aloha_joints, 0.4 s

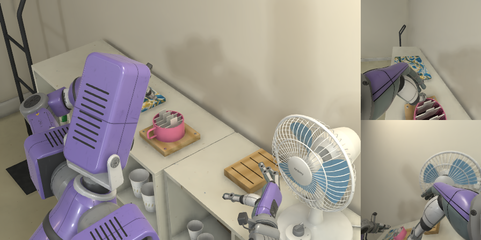R joints 42 52 10 131 -75 46 -133, 425 -132 1180, -5 98 -20, 95 10 28, 96, tips 15 -12 123, 21 106 124, 4 106 125, -13 107 122. L joints 26 83 20 127 -135 101 -47, 461 474 1084, 64 1 -77, 9 -99 6, 8, tips 14 -35 124, 24 -58 125, 6 -58 125, -10 -41 61. Torso joints 404. Camera -196 -1050 2168, 36 73 -58, 88 -48 -5
[0.461, 1.454, 0.345, 2.209, -2.363, 1.767, -0.829, 0.08, 0.014, -0.035, 0.124, 0.024, -0.058, 0.125, 0.006, -0.058, 0.125, -0.010, -0.041, 0.061, 0.737, 0.903, 0.172, 2.279, -1.317, 0.800, -2.323, 1.00, 0.015, -0.012, 0.123, 0.021, 0.106, 0.124, 0.004, 0.106, 0.125, -0.013, 0.107, 0.122, 0.404]

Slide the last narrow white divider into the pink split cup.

[0.468, 1.360, 0.490, 2.264, -2.370, 1.905, -0.945, 0.08, 0.015, -0.035, 0.124, 0.024, -0.058, 0.125, 0.006, -0.057, 0.125, -0.010, -0.040, 0.066, 0.738, 0.903, 0.171, 2.279, -1.319, 0.800, -2.322, 1.00, 0.015, -0.012, 0.123, 0.021, 0.106, 0.124, 0.004, 0.106, 0.125, -0.013, 0.107, 0.122, 0.404]
